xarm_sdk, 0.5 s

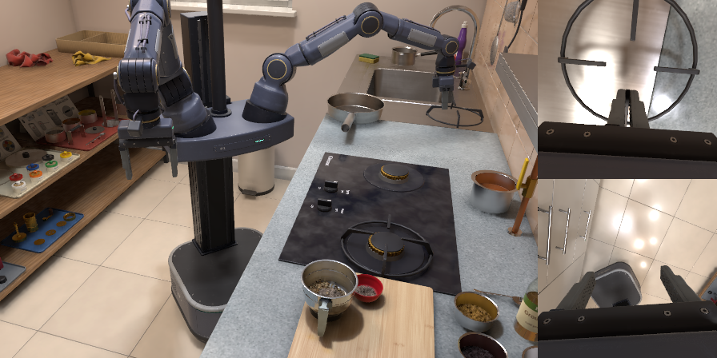R 534 -397 162, 0 0 -100, -35 -93 0, 90. L 350 756 67, 11 13 -99, 75 -67 0, 6. Base. Camera 1443 -592 652, -76 42 -49, 48 88 1
right.set_servo_cartesian([533.9, -396.7, 161.5, 180.0, 0.0, -20.8])
right.set_gripper_position(695)
left.set_servo_cartesian([350.1, 755.7, 66.8, -179.8, -9.5, 48.2])
left.set_gripper_position(43)
base.move(0.0, 0.0, 0.0)

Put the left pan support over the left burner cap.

right.set_servo_cartesian([533.9, -397.5, 161.2, 180.1, 0.0, -20.8])
left.set_servo_cartesian([394.3, 658.8, 93.2, -179.8, -9.9, 47.4])
left.set_gripper_position(0)
